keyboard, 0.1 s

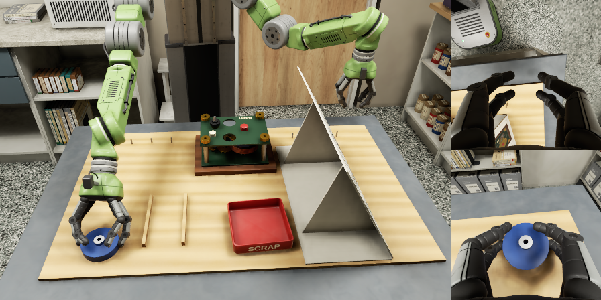R -295 659 524, -3 65 -76, -100 -1 4, 33, tips 18 -30 145, 18 20 144, -18 46 147, -18 -47 147. L 405 619 1048, -1 100 0, 100 1 -10, 38, tips 18 27 147, 18 -27 147, -18 -27 147, -18 27 147. Base. Camera 698, -1 61 79, 100 2 0

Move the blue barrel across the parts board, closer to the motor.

R> x33 thumb 0 5 -3 index 0 -5 -3 middle 0 -7 -6 ring 0 8 -6
